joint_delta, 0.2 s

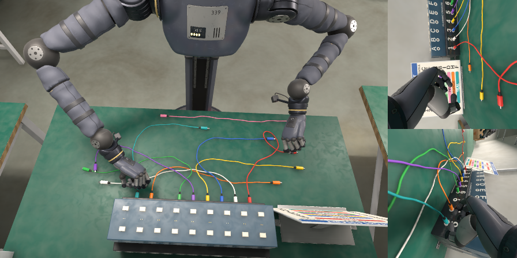R joints 66 59 -108 95 31 1 -18, 551 -239 864, 68 -3 -73, 4 100 0, 9, tips 18 30 106, 18 64 108, 7 44 74, -10 40 66, -21 39 60. L joints -33 61 -4 133 -4 -45 7, 404 355 928, 46 52 -72, -75 66 0, 10, tips 18 -29 106, 18 -65 108, 6 -43 74, -10 -41 65, -22 -39 59. Torso joints 788. Base. Camera 791 -37 1760, -49 1 -87, -2 100 2

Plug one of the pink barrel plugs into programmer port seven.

R352563685591453399514501t500501501i501499500m500500500r500500500l500500500 L500500500501500499500499t500500500i501500500r500500499l501500500 B500500500
